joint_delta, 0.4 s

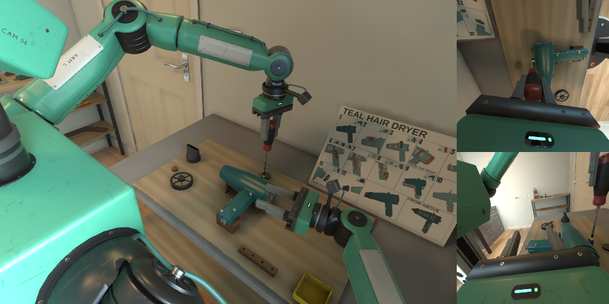R joints 33 60 -42 110 153 -63 95, 471 -176 176, -17 99 0, 99 17 -1, 56. L joints 121 -1 -120 69 131 -76 131, 630 -78 249, 0 -1 -100, -96 28 0, 29. Torso joints 572. Base. Camera 39 -394 651, 64 51 -58, 63 -77 2

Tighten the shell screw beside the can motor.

L482508521505471493398471 B500500500
